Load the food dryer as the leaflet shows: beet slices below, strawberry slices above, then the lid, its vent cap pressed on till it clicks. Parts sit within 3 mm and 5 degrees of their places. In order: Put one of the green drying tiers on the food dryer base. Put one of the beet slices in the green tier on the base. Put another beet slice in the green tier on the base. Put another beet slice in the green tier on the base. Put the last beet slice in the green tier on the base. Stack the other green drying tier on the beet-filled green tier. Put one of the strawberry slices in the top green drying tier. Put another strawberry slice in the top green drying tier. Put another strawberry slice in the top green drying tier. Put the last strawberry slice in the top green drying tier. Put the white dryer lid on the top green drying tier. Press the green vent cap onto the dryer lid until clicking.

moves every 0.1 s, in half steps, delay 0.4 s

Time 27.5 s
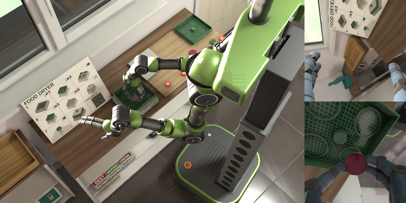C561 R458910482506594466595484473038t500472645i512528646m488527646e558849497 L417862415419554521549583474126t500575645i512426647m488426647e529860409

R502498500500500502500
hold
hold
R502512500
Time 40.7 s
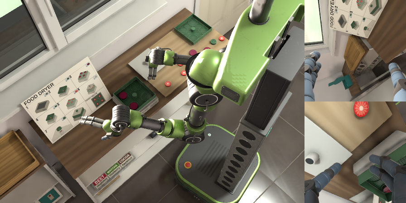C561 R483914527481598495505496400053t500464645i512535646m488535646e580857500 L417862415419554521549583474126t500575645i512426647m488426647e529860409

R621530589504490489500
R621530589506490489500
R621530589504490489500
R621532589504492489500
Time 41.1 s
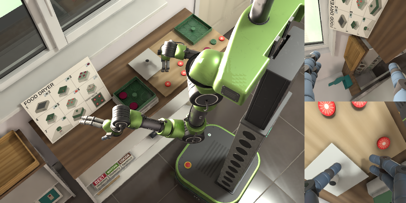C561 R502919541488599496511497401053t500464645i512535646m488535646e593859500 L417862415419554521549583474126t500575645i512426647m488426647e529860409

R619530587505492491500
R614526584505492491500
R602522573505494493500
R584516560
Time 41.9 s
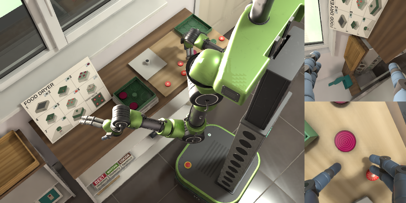C561 R537928569498600499521499402053t500464645i512535646m488535646e605860494 L417862415419554521549583474126t500575645i512426647m488426647e529860409

hold
hold
hold
R502512498
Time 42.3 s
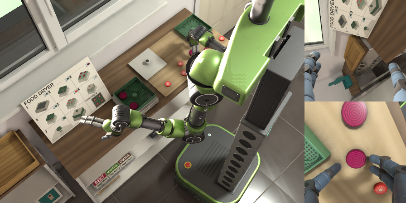C561 R545929574499600500522500402053t500464645i512535646m488535646e605860493 L417862415419554521549583474126t500575645i512426647m488426647e529860409

R502524498
R502530498
R502528498t500504500i500496500m500496500
R502520498t500512500i500488500m500488500
R502512500500500500500t500503500i500497500m500497500
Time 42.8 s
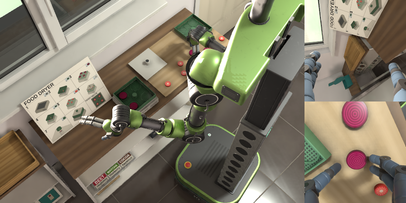C561 R545930574500600500522500402053t500464645i512535646m488535646e605860493 L417862415419554521549583474126t500575645i512426647m488426647e529860409

R502506500t500502500i500498500m500498500
Rt500502500i500498500m500499500
Rt500507499i500496500m500495500
R502500500i500495499m500495499
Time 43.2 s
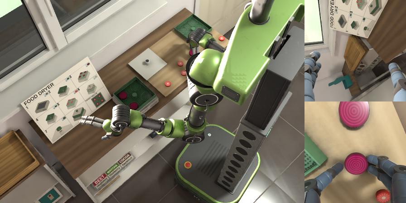C561 R545934574500600500522500402041t500471646i512529647m488529647e605860494 L417862415419554521549583474126t500575645i512426647m488426647e529860409

R500488498
R497474494i500494499m500494499
R485458482500500498500i500495499m500495499
R470448464499502496500
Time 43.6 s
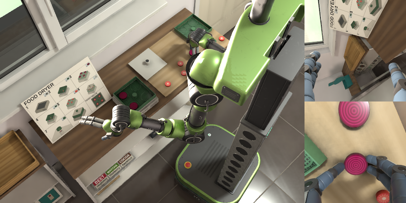C561 R545935574500600500522500402040t500472646i512528647m488529647e605860494 L417862415419554521549583474126t500575645i512426647m488426647e529860409

R449444443499504494500
R434444425499506492500
R419446411497508492500
R410450403496510490500
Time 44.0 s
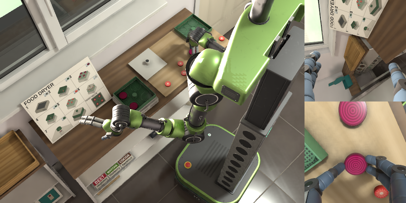C561 R544931573500600500522500402038t500472645i512527646m488527646e605860493 L417862415419554521549583474126t500575645i512426647m488426647e529860409

R405454397496512488500
R403458394496512488500
R402462392496512486500
R402464392496512486500
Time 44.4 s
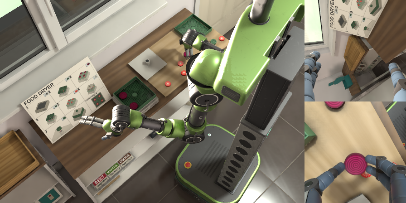C561 R534922562504600500519499402038t500472645i512527646m488527646e605860494 L417862415419554521549583474126t500575645i512426647m488426647e529860409

R400468392496514486500
R400470390496514486500
R400472390496514486500
R400474390496512486500
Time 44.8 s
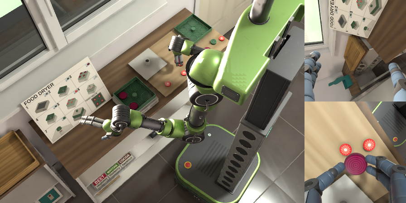C561 R519916545511599498512497401038t500472645i512527646m488527646e598860499 L417862415419554521549583474126t500575645i512426647m488426647e529860409

R400478390496512486500
R400480390496512486500
R400484390496512488500
R402488392496512488500
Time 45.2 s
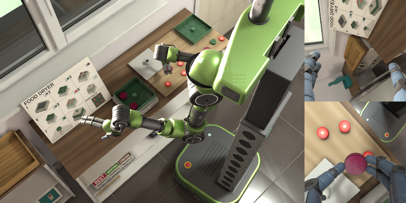C561 R504912528518598496505495400038t500472645i512527646m488527646e582858500 L417862415419554521549583474126t500575645i512426647m488426647e529860409

R407496395496510490500
R414502404497508492500
R431510422497506494500
R448514441497504496500
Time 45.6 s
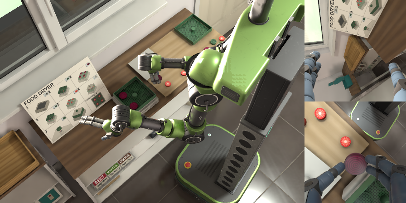C561 R488909511525597493498493400038t500472645i512527646m488527646e563852498 L417862415419554521549583474126t500575645i512426647m488426647e529860409

R470512464
hold
R497502494
hold
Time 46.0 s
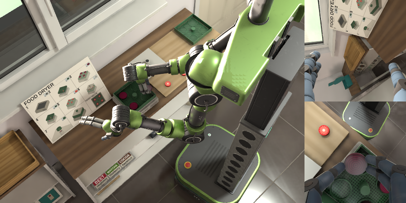C561 R475910497529595491493492401038t500472645i512527646m488527646e544840492 L417862415419554521549583474126t500575645i512426647m488426647e529860409

hold
hold
R504512499
R504526499
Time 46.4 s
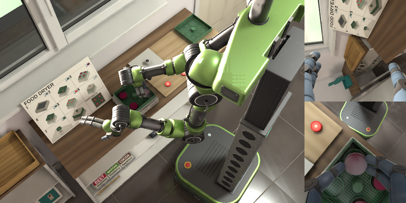C561 R472912493529595490493492401038t500472645i512527646m488527646e538834490 L417862415419554521549583474126t500575645i512426647m488426647e529860409

R504540499
R502546500
R502538500
R502528500
hold
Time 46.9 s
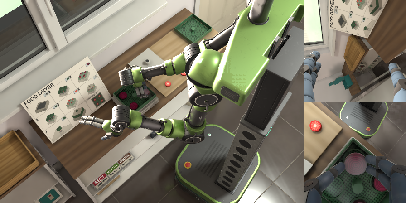C561 R472913493529595490493492401038t500472645i512527646m488527646e537834490 L417862415419554521549583474126t500575645i512426647m488426647e529860409

R504506501t500504499i500497500m500497500
Rt500501500i500499500m500499500
R504496501t500499500i500501500m500501500
Rt500498500i500502500m500502500
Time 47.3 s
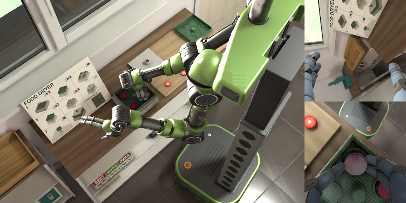C561 R472920493529595490493492401038t500472645i512527646m488527646e533830490 L417862415419554521549583474126t500575645i512426647m488426647e529860409

Rt500497500i500503500m500503500
hold
Rt500498500
hold
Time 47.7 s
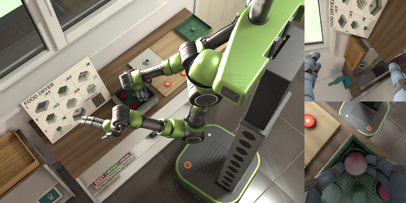C561 R472921493529595490493492401040t500471646i512528647m488528647e532829490 L417862415419554521549583474126t500575645i512426647m488426647e529860409

Rt500499500i500501500
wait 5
R504480501
R507462503t500496500i500504500m500504500
R523442517500502502500
R544434534
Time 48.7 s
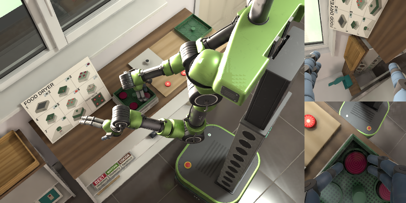C561 R472920493529595490493492401046t500468646i512531647m488531647e533829490 L417862415419554521549583474126t500575645i512426647m488426647e529860409

R572444558503500504500
R595462578503500506500
R611484592503500508500
R620500597503500508500
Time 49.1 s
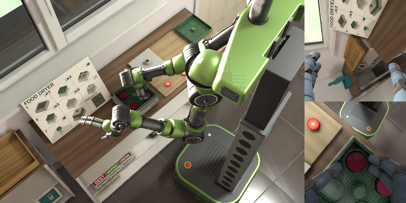C561 R473915494529595490492492401052t500465646i512534647m488534647e537834490 L417862415419554521549583474126t500575645i512426647m488426647e529860409

R622512598504498510500
R621520601504498510500
R619526601505498509500
R619528599505500509500
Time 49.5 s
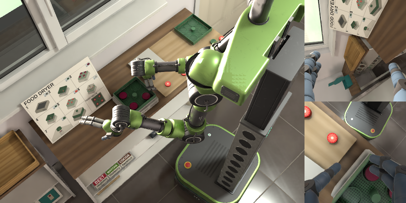C561 R486909506525596491492493401054t500464646i512535647m488535647e555847495 L417862415419554521549583474126t500575645i512426647m488426647e529860409

R618530597506500511500
R618532597506500511500
R618532597506498511500
R618534597506498511500
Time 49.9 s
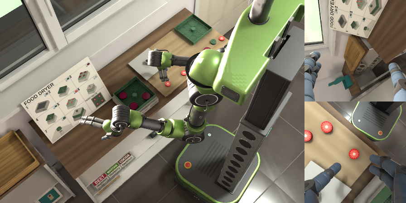C561 R504912522520598493494494400054t500464646i512535647m488535647e575856499 L417862415419554521549583474126t500575645i512426647m488426647e529860409

R618534597506498511500
R616534595506500511500
R616532595506500511500
R616532595506500511500
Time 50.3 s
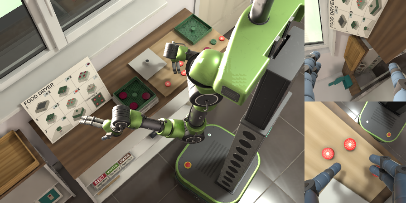C561 R521917537514599495494496400054t500464646i512535647m488535647e594860499 L417862415419554521549583474126t500575645i512426647m488426647e529860409

R616532597506498511500
R616530597505498509500
R614526596505498509500
R609522590505500507500
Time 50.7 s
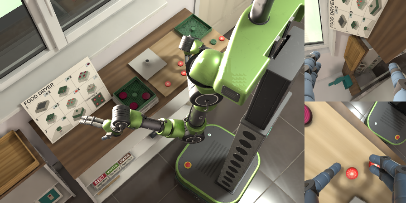C561 R539923553508600497495497400054t500464646i512535647m488535647e607860494 L417862415419554521549583474126t500575645i512426647m488426647e529860409

R593516579505500505500
R575510563505500503500
R549504541
R528502522502500502500
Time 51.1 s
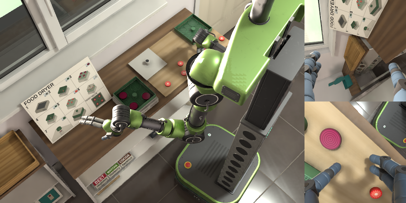C561 R556927568503600498496498400054t500464646i512535647m488535647e611859488 L417862415419554521549583474126t500575645i512426647m488426647e529860409

hold
hold
hold
hold
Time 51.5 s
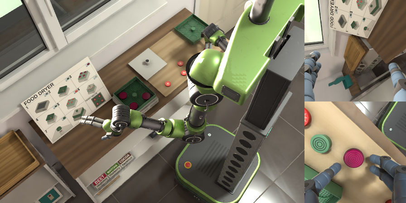C561 R567929577500600499496500400054t500464646i512535647m488535647e608859486 L417862415419554521549583474126t500575645i512426647m488426647e529860409

hold
hold
R500500498
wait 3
R500512500
R500524500
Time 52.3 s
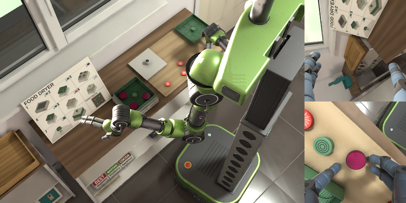C561 R568929578500600500496500400054t500464646i512535647m488535647e608859486 L417862415419554521549583474126t500575645i512426647m488426647e529860409

R500530500
R500528500t500504500i500496500m500496500
R502520500t500512500i500488500m500488500
R502512500t500503500i500498500m500498500
Rt500502500i500498500m500498500
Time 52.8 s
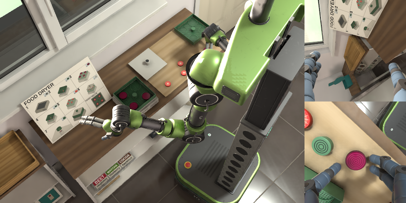C561 R568931578500600500496500400054t500464646i512535647m488535647e608859486 L417862415419554521549583474126t500575645i512426647m488426647e529860409

R502504498t500502499i500498499m500498499
Rt500506499i500495499m500495499
R502500498t500507498m500495499
R499488496t500506499
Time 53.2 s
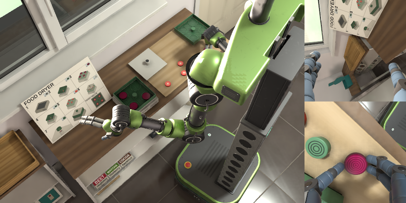C561 R567934578500600500496500400041t500471646i512529647m488528647e607859487 L417862415419554521549583474126t500575645i512426647m488426647e529860409

R495472495
R477456485
R457448472
R428446454
R406448442502500500500
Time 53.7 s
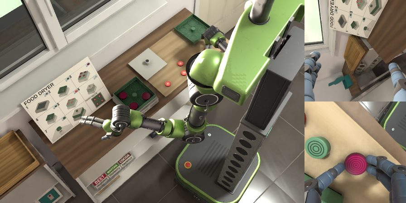C561 R567934578500600500496500400039t500472645i512528646m488528646e607859487 L417862415419554521549583474126t500575645i512426647m488426647e529860409

R388452432
R379456426
R375462422
R372466419500502502500
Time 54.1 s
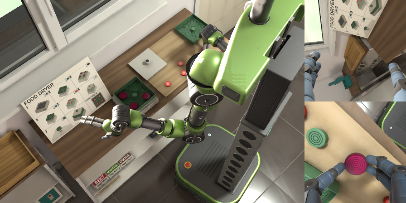C561 R562928574500600500496500400039t500472645i512528646m488528646e609859486 L417862415419554521549583474126t500575645i512426647m488426647e529860409

R370470419
R370472417
R368474419500502500500
R368476417
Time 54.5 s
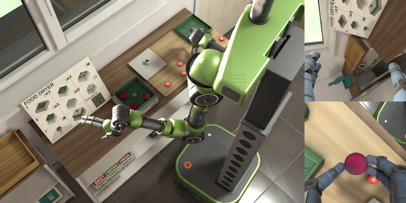C561 R544921564501600501496501400039t500472645i512528646m488528646e610859491 L417862415419554521549583474126t500575645i512426647m488426647e529860409

R368478419502500500500
R368480417
R370484417502500502500
R370484417
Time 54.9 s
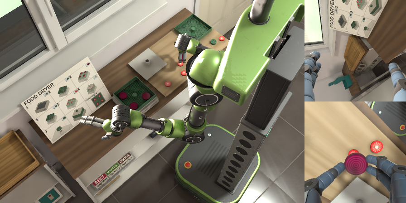C561 R524916551500600502495502400039t500472645i512528646m488528646e602860497 L417862415419554521549583474126t500575645i512426647m488426647e529860409

R370486417500502502500
R368488419
R368490419500502500500
R370492419
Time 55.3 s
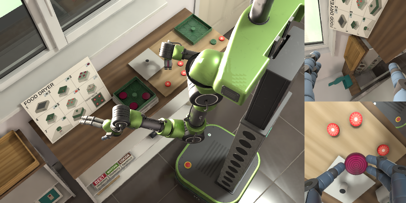C561 R503914538501600504495504400039t500472645i512528646m488528646e587859500 L417862415419554521549583474126t500575645i512426647m488426647e529860409

R374494420
R383498425500500502500
R403500438
R426500453500500502500
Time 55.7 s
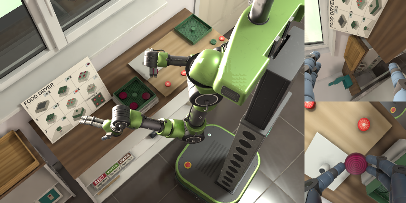C561 R483912526501600504494504400039t500472645i512528646m488528646e568854499 L417862415419554521549583474126t500575645i512426647m488426647e529860409

R455500473
R479498485
hold
hold
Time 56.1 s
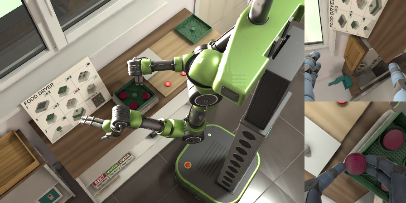C561 R464912514501600505493505400039t500472645i512528646m488528646e548843496 L417862415419554521549583474126t500575645i512426647m488426647e529860409

hold
hold
hold
hold
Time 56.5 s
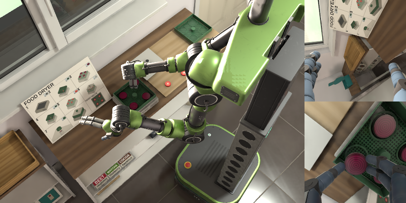C561 R458912510501600505493505400039t500472645i512528646m488528646e541838494 L417862415419554521549583474126t500575645i512426647m488426647e529860409

hold
hold
R502498502
hold
R502498502
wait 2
R504512501
R504526501
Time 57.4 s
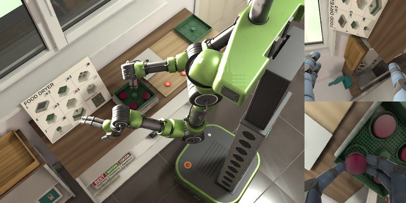C561 R458912510500600505493505400039t500472645i512528646m488528646e541838494 L417862415419554521549583474126t500575645i512426647m488426647e529860409

R504540501
R502544500
R502538500
R502528500
hold
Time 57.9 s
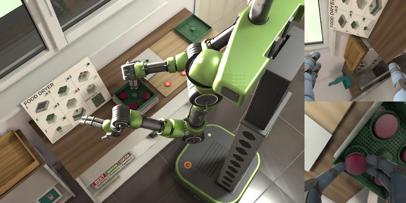C561 R458914510501600505493505400039t500472645i512528646m488528646e541838494 L417862415419554521549583474126t500575645i512426647m488426647e529860409

Rt500503500
Rt500501500i500499500m500499500
Rt500499500i500501500m500501500
R502496500t500498500i500503500m500503500
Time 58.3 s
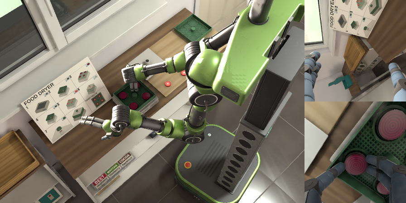C561 R458921510500600505493505400039t500472645i512528646m488528646e538835494 L417862415419554521549583474126t500575645i512426647m488426647e529860409

Rt500498500
hold
Rt500498500
Rm500501500
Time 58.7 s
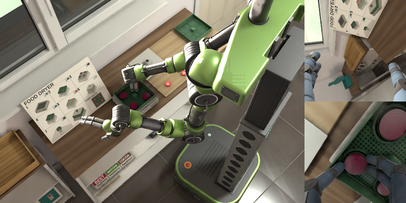C561 R458921510500600505493505400041t500471645i512529646m488529646e538835494 L417862415419554521549583474126t500575645i512426647m488426647e529860409

hold
R504496501t500499500
R504480501
R507462507t500504500i500496500m500496500
R527448528t500505500
R549444553i500496500m500496500
R573450582
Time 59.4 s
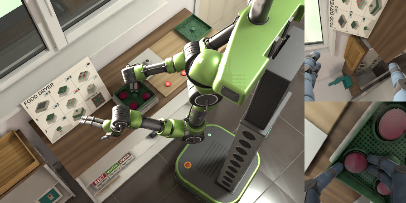C561 R458921510500600505493505400046t500468645i512531646m488531646e538835494 L417862415419554521549583474126t500575645i512426647m488426647e529860409

R590460599t500505499i500496500m500496500
R600470612t500502500i500499500m500499500
R603480618t500499500
R605486617500498500500
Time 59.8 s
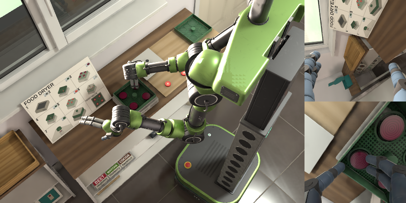C561 R460914513500600505493505400039t500472645i512528646m488528646e544840495 L417862415419554521549583474126t500575645i512426647m488426647e529860409

R605490617
R605494617498498500500
R605496619
R603500618
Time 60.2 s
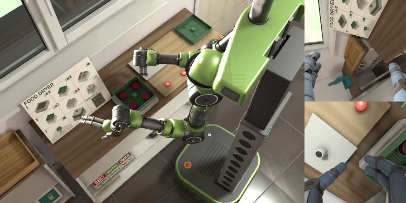C561 R474909530500600504493504400034t500475645i512525646m488526646e559850501 L417862415419554521549583474126t500575645i512426647m488426647e529860409

R603502618500500498500
R603504618
R603506618500500500500
R603508618500500500500
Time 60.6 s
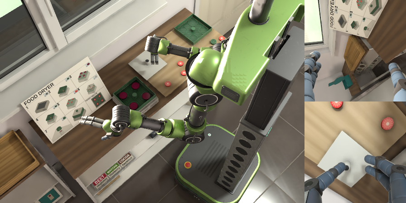C561 R490908548500600503494503400036t500473645i512526646m488526646e572855505 L417862415419554521549583474126t500575645i512426647m488426647e529860409

R603512616498498500500
R603514616
R603518616
R603522616500500500500
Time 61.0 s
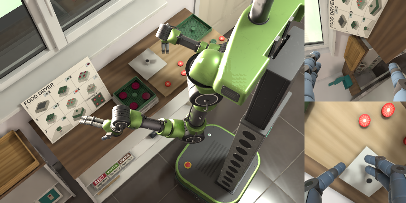C561 R505909567500600502494502400036t500473645i512526646m488526646e581857508 L417862415419554521549583474126t500575645i512426647m488426647e529860409

R603524616500500500500
R601528616
R600534612
R593542607500500500500
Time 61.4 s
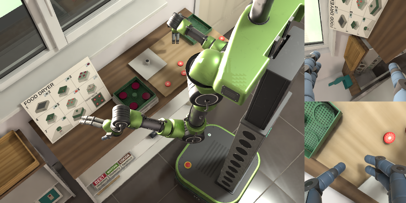C561 R520911585500600501495501400036t500473645i512526646m488526646e585858511 L417862415419554521549583474126t500575645i512426647m488426647e529860409

R586548596
R568548576
R551546555
R531532532
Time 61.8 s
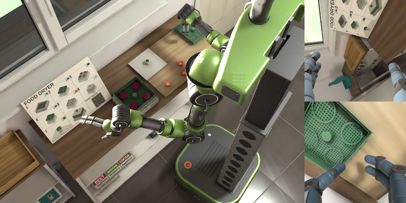C561 R535915603500600500495500400036t500473645i512526646m488526646e587857516 L417862415419554521549583474126t500575645i512426647m488426647e529860409

hold
hold
hold
hold
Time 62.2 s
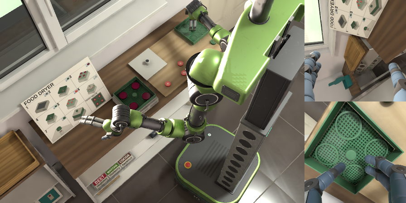C561 R547923616500600499495499400036t500473645i512526646m488526646e587855524 L417862415419554521549583474126t500575645i512426647m488426647e529860409

hold
hold
R500498498
R497498496
